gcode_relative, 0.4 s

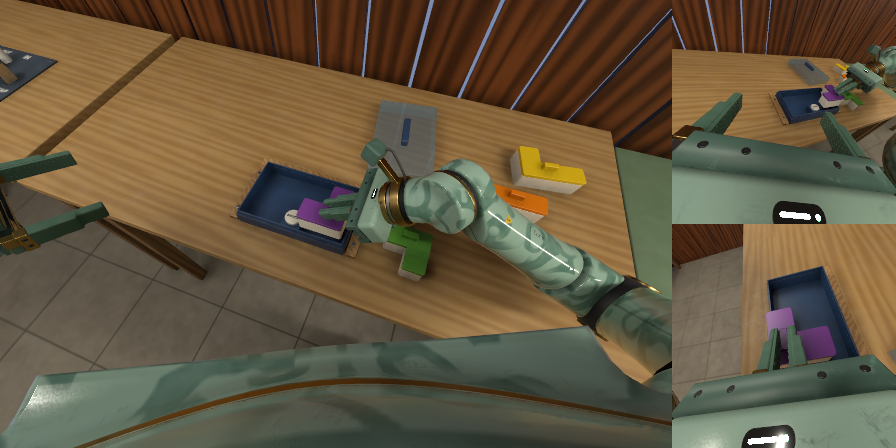R 388 -14 106, 34 73 -59, 91 -42 1, 11. L 390 327 212, 60 -75 -28, -78 -63 0, 110. Base. Camera 141 -5 509, 47 -4 -88, -8 -100 0

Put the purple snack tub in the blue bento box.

T1 G91 G1 X0.2 Y-0.1 Z-17.6 A0.0 B0.0 C0.0 S7.8
